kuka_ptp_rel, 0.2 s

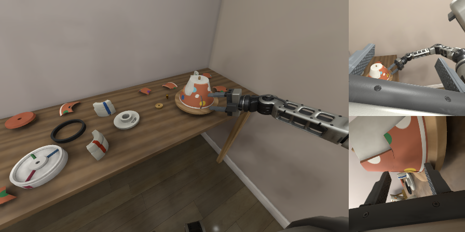R joints 37 68 -52 92 -36 29 9, 538 -266 89, 63 71 -31, -20 -25 -95, 61. L joints 71 39 0 117 -65 78 -9, 319 135 519, 18 -98 -7, -96 -16 -24, 110. Torso joints 417. Base. Head -10 44. Camera 121 -14 434, 71 -13 -69, -17 -98 0

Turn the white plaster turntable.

R: PTP_REL {A1 0.55, A2 0.95, A3 -0.41, A4 1.68, A5 -0.47, A6 -0.82, A7 1.35}
R: GRIP(61.4)
L: PTP_REL {A1 -0.02, A2 0.05, A3 0.10, A4 0.07, A5 0.07, A6 0.00, A7 0.05}
